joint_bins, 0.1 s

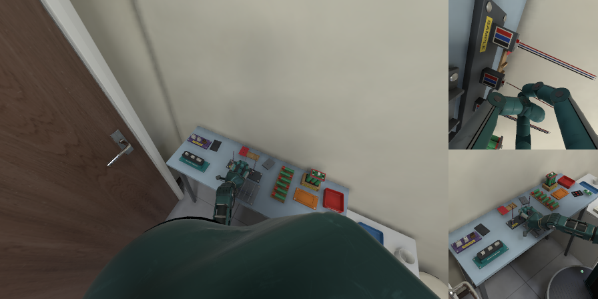R joints 42 -4 89 -15 -43 32, 385 -372 74, 44 -89 -12, -7 -17 98, 8, tips 0 21 118, 6 4 150, -7 4 151. Torso joints 720. Base. Head -35 55. Camera 89 -42 824, 47 -33 -82, -57 -82 0

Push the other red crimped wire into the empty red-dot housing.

128 128 127 128 129 128 0 128 128 128 128 128 128 128 128 128 128 128 128 128 128 128
